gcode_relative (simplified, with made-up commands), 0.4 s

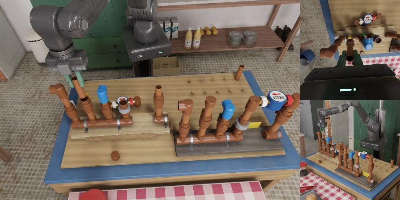R 590 -370 289, 0 0 -100, 20 98 0, 23. Base. Camera 1144 -236 763, -65 14 -75, 25 97 -3

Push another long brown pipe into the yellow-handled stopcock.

G91 G1 X0.7 Y-0.5 Z-4.8 A0.0 B0.0 C0.0 S0.0
